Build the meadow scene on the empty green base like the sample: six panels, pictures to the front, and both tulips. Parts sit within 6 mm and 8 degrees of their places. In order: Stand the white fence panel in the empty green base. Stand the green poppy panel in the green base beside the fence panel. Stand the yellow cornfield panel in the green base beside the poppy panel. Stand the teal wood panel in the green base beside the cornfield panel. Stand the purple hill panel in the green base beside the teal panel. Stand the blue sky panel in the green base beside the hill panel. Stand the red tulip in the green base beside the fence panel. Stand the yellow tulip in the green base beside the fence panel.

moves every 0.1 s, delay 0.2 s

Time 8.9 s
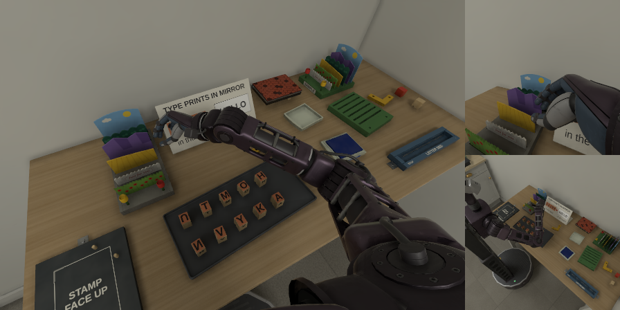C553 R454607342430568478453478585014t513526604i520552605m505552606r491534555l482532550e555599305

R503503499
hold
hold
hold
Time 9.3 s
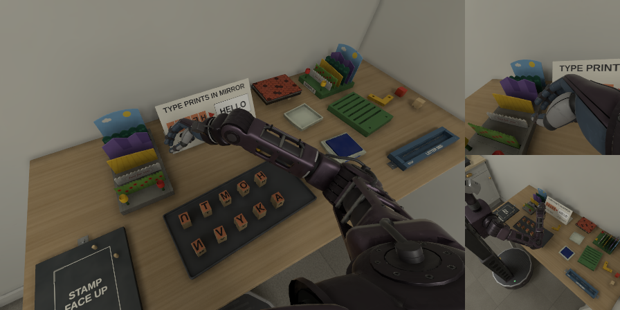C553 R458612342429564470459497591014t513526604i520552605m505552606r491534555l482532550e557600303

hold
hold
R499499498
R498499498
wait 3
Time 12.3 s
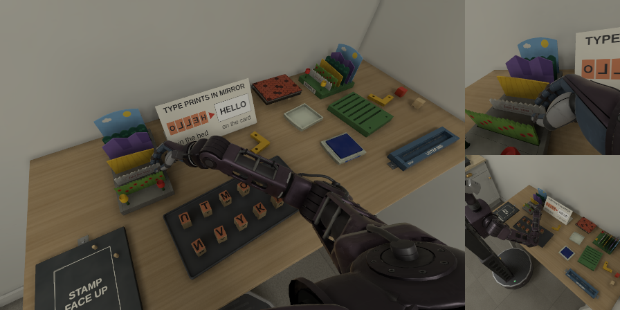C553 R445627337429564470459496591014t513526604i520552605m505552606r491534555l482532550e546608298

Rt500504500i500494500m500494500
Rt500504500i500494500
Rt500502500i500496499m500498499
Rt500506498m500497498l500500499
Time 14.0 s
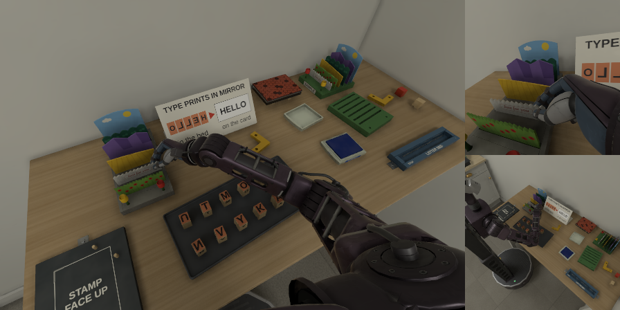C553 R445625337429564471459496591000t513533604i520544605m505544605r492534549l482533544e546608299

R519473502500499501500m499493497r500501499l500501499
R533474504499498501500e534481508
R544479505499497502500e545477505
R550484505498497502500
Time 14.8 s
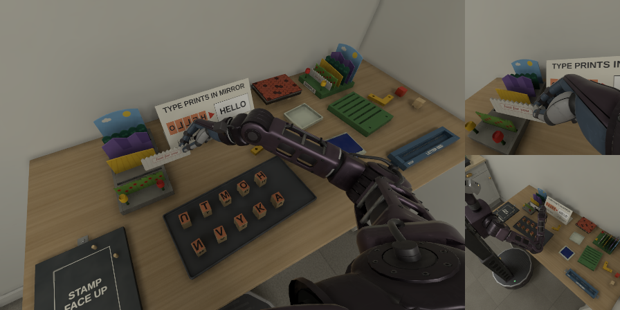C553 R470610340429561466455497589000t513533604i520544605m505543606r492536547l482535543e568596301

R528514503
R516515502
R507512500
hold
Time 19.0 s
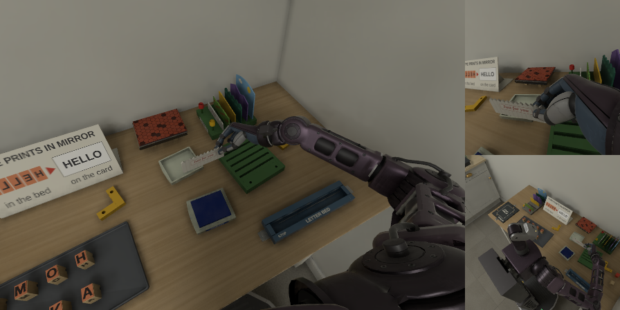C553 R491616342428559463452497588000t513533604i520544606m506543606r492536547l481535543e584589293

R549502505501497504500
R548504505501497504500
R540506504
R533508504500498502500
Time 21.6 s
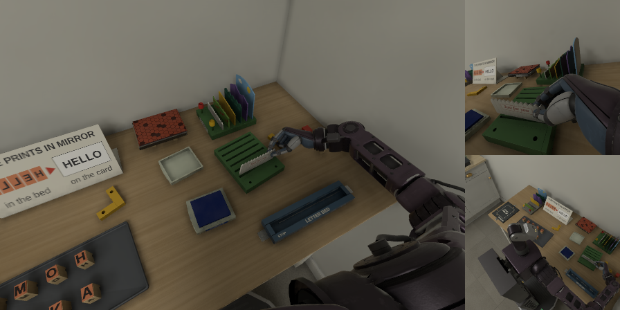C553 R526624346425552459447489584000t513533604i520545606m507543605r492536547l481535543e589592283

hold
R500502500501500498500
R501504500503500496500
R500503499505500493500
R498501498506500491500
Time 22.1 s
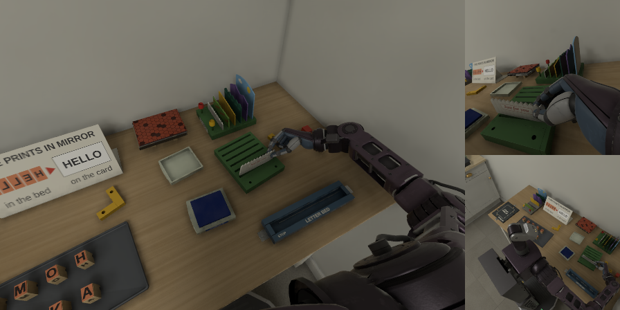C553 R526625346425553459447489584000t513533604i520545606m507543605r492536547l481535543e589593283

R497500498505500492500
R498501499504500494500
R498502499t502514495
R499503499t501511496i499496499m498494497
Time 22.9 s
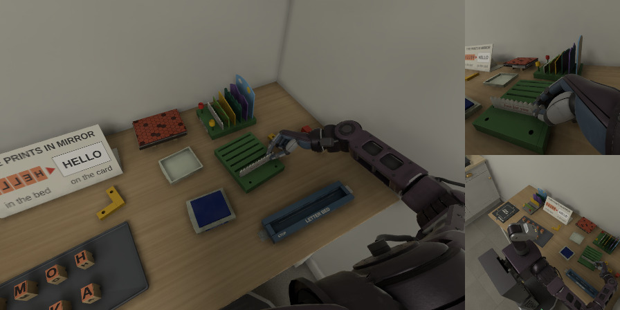C553 R526628346433565465445488583000t514533604i521545606m506544605r492536547l481535543e591590282

Rt499493500i499506499m500508499r500499504l501498502
Rt499497500m499506500r500499503l500499502
Ri499502500m499503500r500498506l500499504
Rm499500500r500500503l500499502
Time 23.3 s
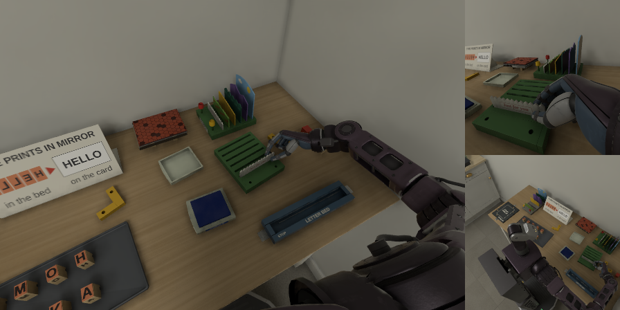C553 R526628346433565464445488583009t514528604i521550606m507549605r492536548l482535543e591590282

Rr500500503l501498503
Rr500500502l501499503
Rr500499503
Rr500500501
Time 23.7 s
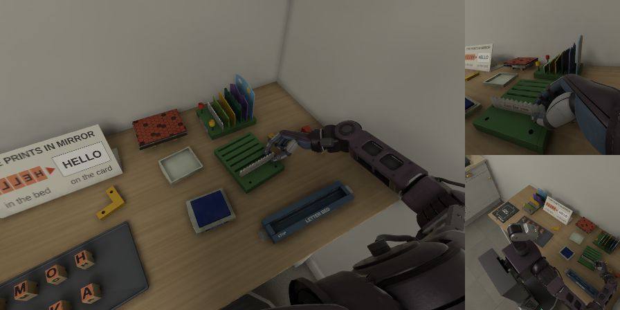C553 R526628346433565464445488583012t513527604i520552606m506552605r492534554l482532548e591590282

Rr500500501l500500501
R502496502
R509490505
R508485506
R500482503e505488504
R485483498t500499500
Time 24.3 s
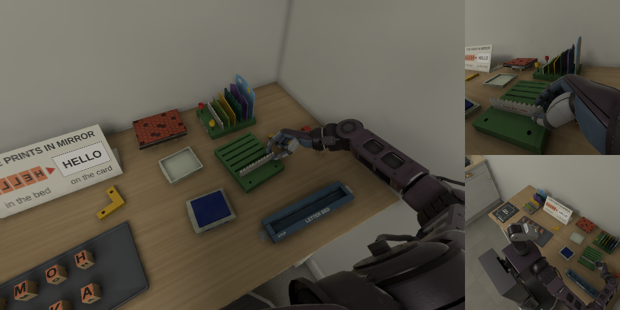C553 R527627347433565464445488583012t513527604i520552606m506552605r492534555l482533550e591589283

R470485494499501499500
R457487491499502499500
R450489489499503499500
R447492487499504500500
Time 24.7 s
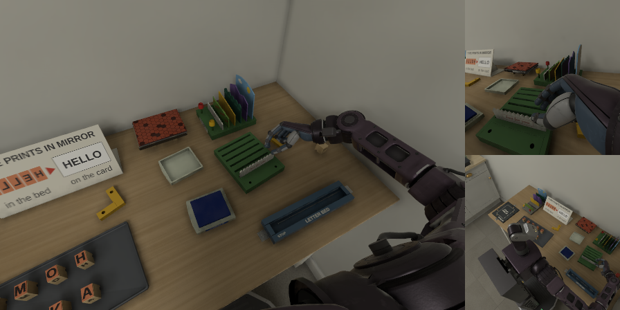C553 R525621347433565464445488583013t513527604i520552606m506552605r492534555l482533550e593586284

R446494487498505500500
R445495486498505500500
R445495486498505500500
R446496486498505499500
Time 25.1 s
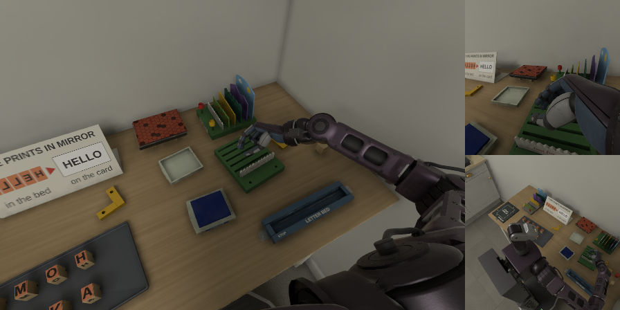C553 R503617343432565467449491586013t513526604i520552606m506552605r492534555l482533550e590586288

R446497487498505499500
R446498487498504499500
R447498487498504499500
R452498488
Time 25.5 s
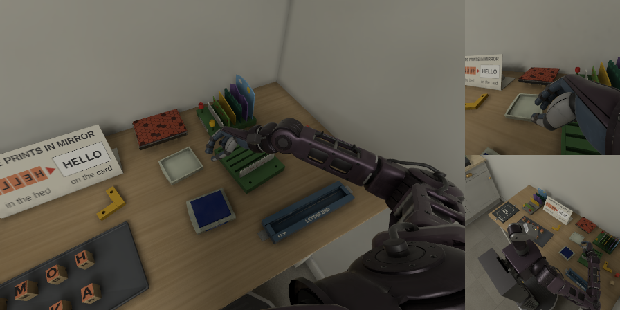C553 R485615338431565469454494588013t513526604i520552606m506552605r492534555l482533550e580592295

R458498489499503500500
R467500491
R475500493
R484500496
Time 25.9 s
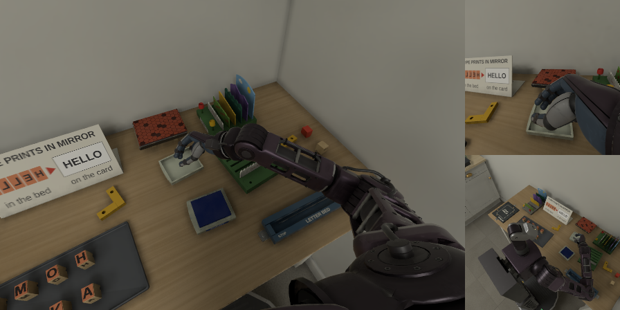C553 R463615333430564470458496591013t513526604i520552606m506552605r492534555l482533550e564602297

hold
R498500499
hold
hold
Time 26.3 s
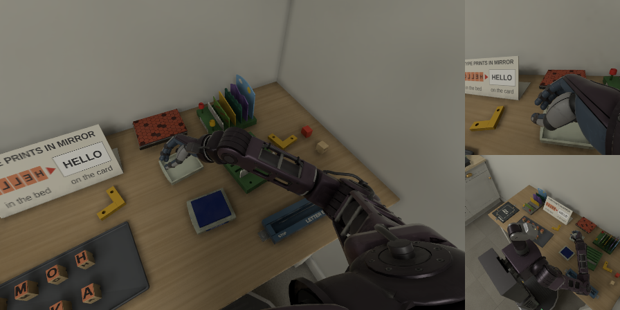C553 R456615331429564470459497591013t513526604i520552606m506552605r492534555l482533550e558605298

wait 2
B500504500
B499512500
B497522500
B496532500
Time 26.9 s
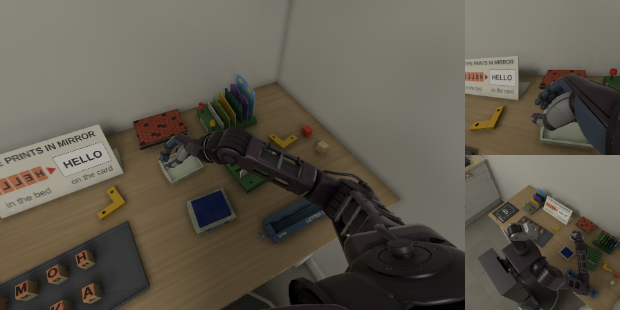C553 R456615331429564471459496591013t513526604i520552606m506552605r492534555l482533550e557605298

B495540500
B495547500
B494553500
B494559500
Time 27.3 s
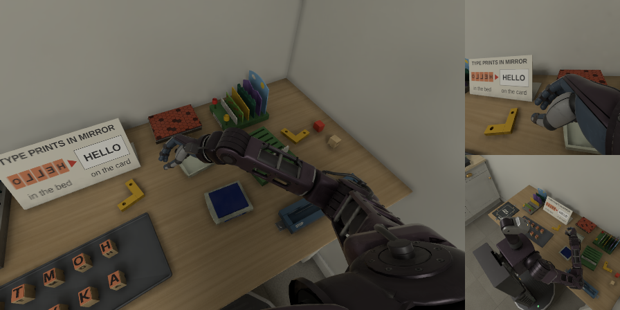C553 R456615331429564471459496591013t513526604i520552606m506552605r492534555l482533550e559606299

B493564500
B492566500
B492570500
B492570500
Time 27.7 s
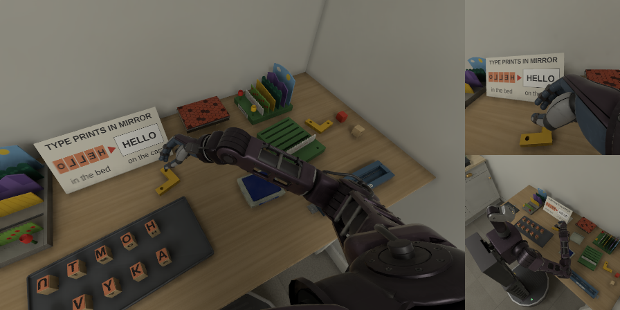C553 R456615331429564471459496591013t513526604i520552606m506552605r492534555l482533550e560606299

B492571500
B493568500
B493567499
B493562499
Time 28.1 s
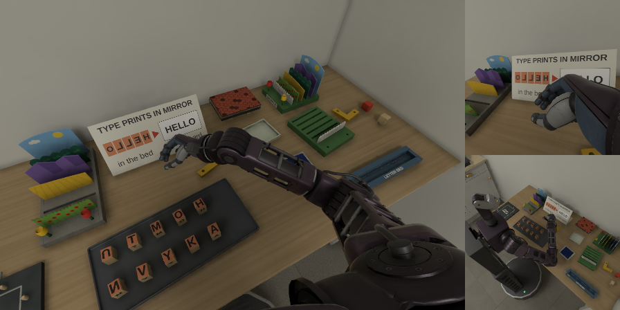C553 R456615331429564471459496591013t513526604i520552606m506552605r492534555l482533550e561606300

B493557500
B494551500
B495544500
B496537500
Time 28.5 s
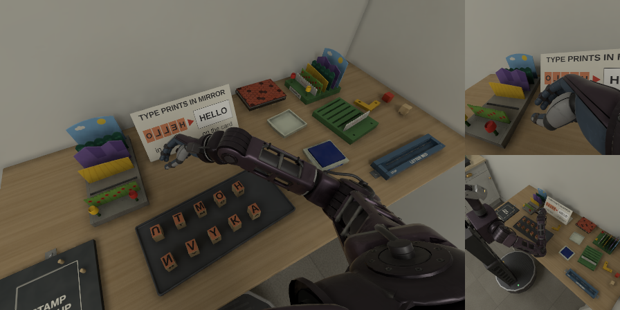C553 R457615331429564471459496591013t513526604i520552606m506552605r492534555l482533550e561606299

B497528500
B498519500
B499509500
hold
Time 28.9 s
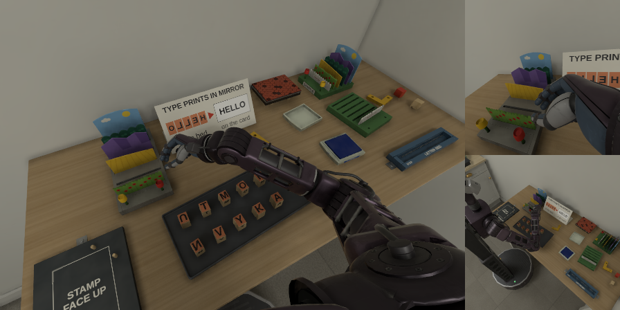C553 R457615331429565471459496591013t513526604i520552606m506552605r492534555l482533550e560606299

hold
hold
hold
hold
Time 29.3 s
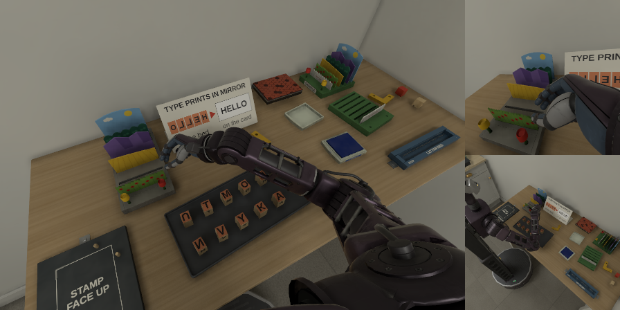C553 R456615331429564471459496591013t513526604i520552606m506552605r492534555l482533550e557605298

hold
hold
hold
R504501501
R507503502
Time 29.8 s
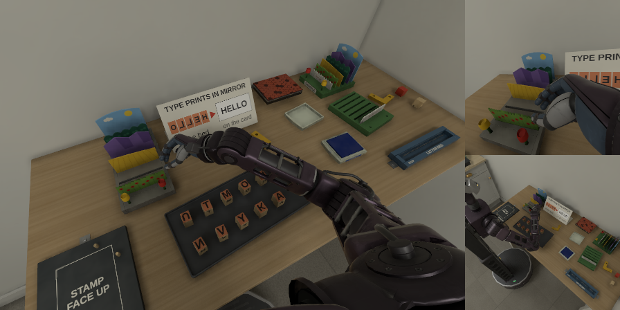C553 R456615331429564471459496591013t513526604i520552606m506552605r492534555l482533550e558606298

R505507501
R500511499
R495512497
R493509496
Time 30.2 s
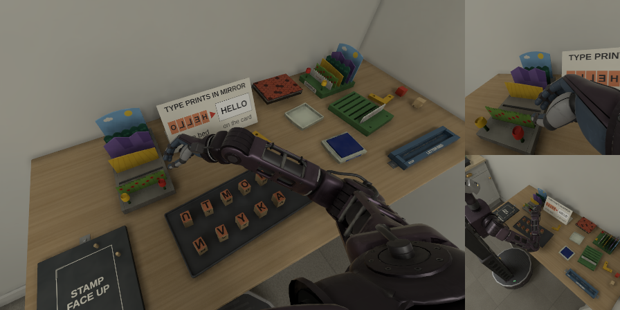C553 R458616332429564471459496591013t513526604i520552606m506552605r492534555l482533550e559605297

hold
hold
R499500499
hold
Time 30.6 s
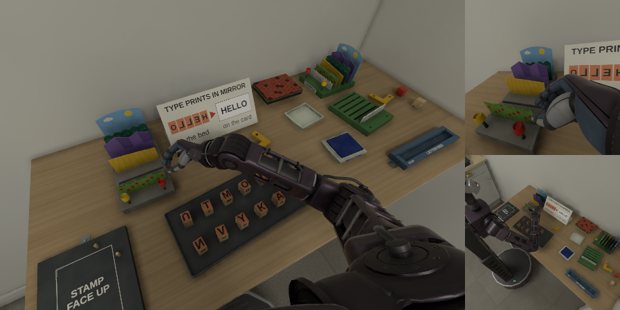C553 R457620331429564471459496591013t513526604i520552606m506552605r492534555l482533550e558607296

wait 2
R495504498
R490508496
R487510494
R488509494
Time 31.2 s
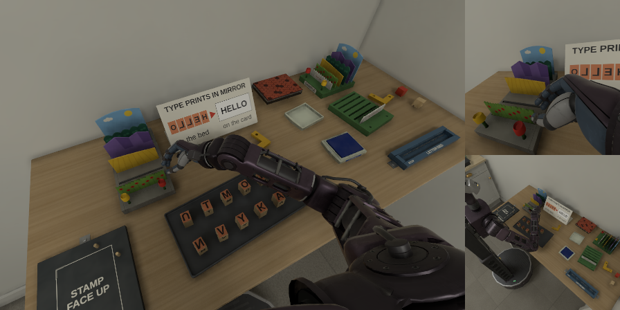C553 R456620331429564471459496591013t513526604i520552606m506552605r492534555l482533550e557607296

R491507496
R495505498
hold
hold
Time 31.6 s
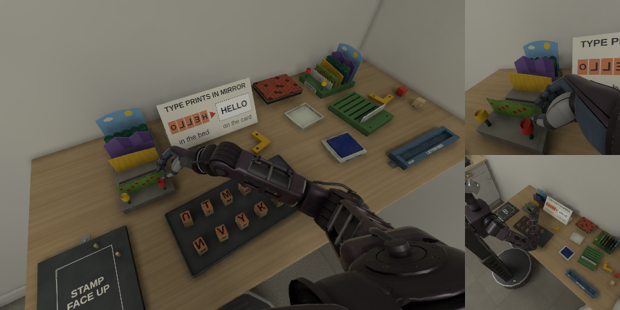C553 R452624329429564471459496591013t513526604i520552606m506552605r492534555l482533550e554610294

hold
R499500499t500505500i500494499m500495500
hold
Ri500494500m500495500
Rt500504500i500496500m500495500
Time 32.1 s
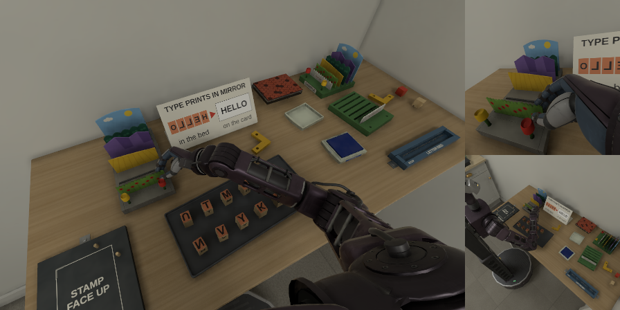C553 R451624329429564471459496591008t513528604i520549605m506550605r492534555l482533550e553610294

Rt500504500i500496500m500495500
Rt500503500i500496500
Rt500505498i499498499m499499499
Rt501510496i499496498m499497497r500500498l500501498
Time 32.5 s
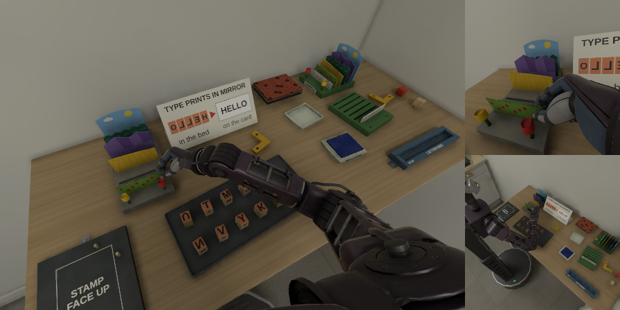C553 R451624329429564471459496591001t513531605i520544606m506544606r492534555l482533550e553610294

Rt501514494i498494496m499495496l501500498
Ri499496497r500500497l501500498
Rt502515495i499493497m500494498l501500498
Rr500500498l500500498
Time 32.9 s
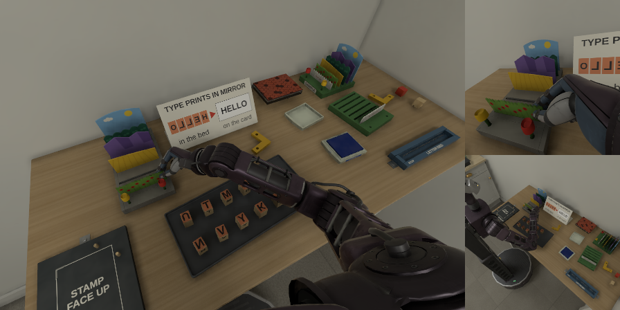C553 R451624329429564471459496591000t513532604i520543606m505544604r492534554l482533548e553610294

Rt501513495i498492497r500500498l500500498
hold
Ri497492497r499500498l500500498
hold
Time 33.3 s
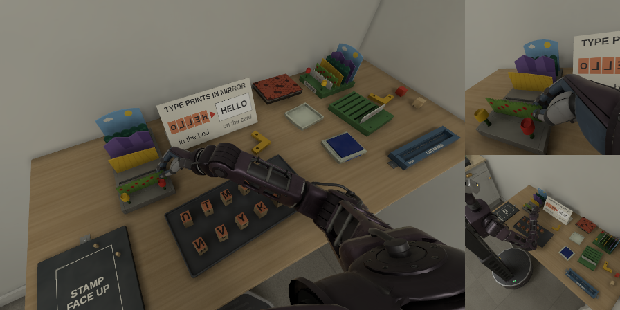C553 R451624329429564471459496591000t513533604i521543606m506544605r492534551l483533546e553610294

Rr500500498l500501498
R499500498
hold
Rt502514495r500501499l500501499
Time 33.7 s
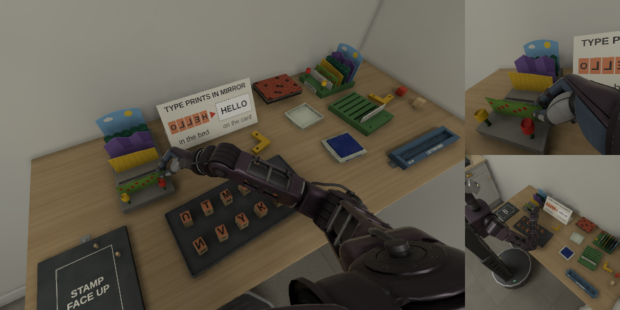C553 R451624329429564471459496591000t513533604i520543606m506544605r492534549l482533544e553610294

hold
hold
R499496499
R499492499r499501499
R500487499
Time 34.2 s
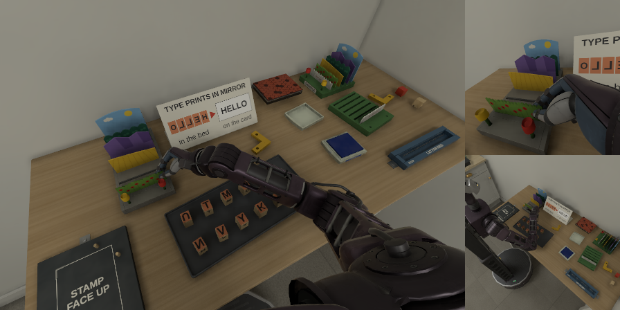C553 R451624329429564471459496591000t513533604i520543606m506544605r492535548l482535543e553610294

R501483500
R507477502
R515473504499499501500
R531475509499498501500
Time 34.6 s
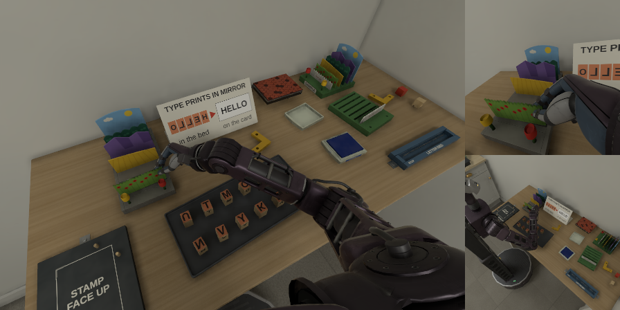C553 R452620329429564471459496591000t513533604i520543606m506544605r491536547l482535543e553609295

R545481514499497502500
R554488517499496503500
R556495517498496503500
R550501516498497502500
